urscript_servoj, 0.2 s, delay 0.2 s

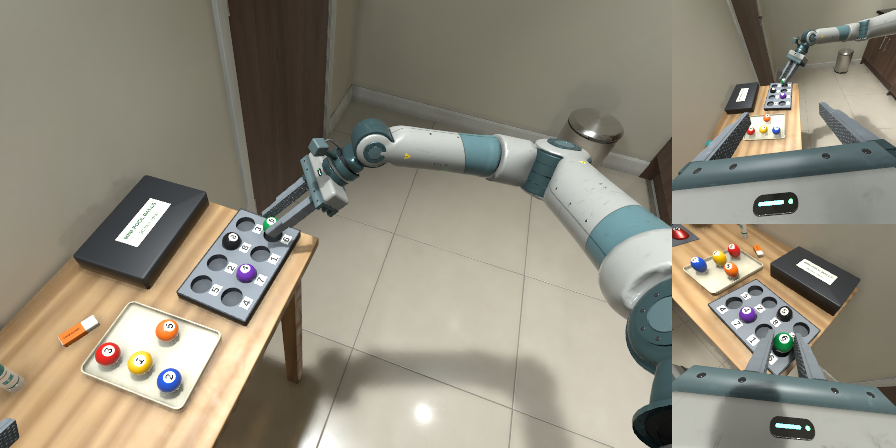R joints 21 68 -21 105 -96 50 -19, 643 -425 62, 60 44 -67, 59 -81 0, 36. L joints 64 42 -45 111 -75 63 -23, 589 48 289, 10 -88 -46, -99 -12 0, 128. Torso joints 648. Camera 372 37 710, 18 -61 -77, -93 -35 6
servoj([0.3660, 1.1818, -0.3722, 1.8246, -1.6771, 0.8671, -0.3305]) # right
rq_move(182) # right
servoj([1.1249, 0.7352, -0.7911, 1.9406, -1.3133, 1.0924, -0.4087]) # left
rq_move(0) # left
set_torso([0.648])

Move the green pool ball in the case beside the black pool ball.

servoj([0.3377, 1.1653, -0.3801, 1.8052, -1.6859, 0.8362, -0.3582]) # right
rq_move(194) # right
